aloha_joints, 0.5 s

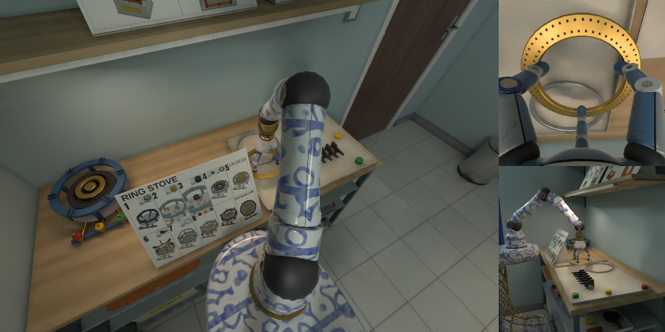R joints 35 46 13 96 -12 40 -73, 507 -210 874, 0 3 -100, 56 83 2, 106, tips 0 -62 147, 53 31 149, -52 30 150. Torso joints 582. Base. Camera 7 116 1600, 55 -28 -79, -46 -89 0
[0.611, 0.799, 0.220, 1.677, -0.205, 0.696, -1.270, 0.75, 0.000, -0.062, 0.147, 0.053, 0.031, 0.149, -0.052, 0.030, 0.150, 0.582, 0.000, 0.000, 0.000]

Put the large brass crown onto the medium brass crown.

[0.481, 0.923, 0.303, 1.379, -0.276, 0.890, -1.415, 1.00, 0.000, -0.100, 0.133, 0.099, 0.057, 0.123, -0.098, 0.058, 0.124, 0.582, 0.000, 0.000, 0.000]
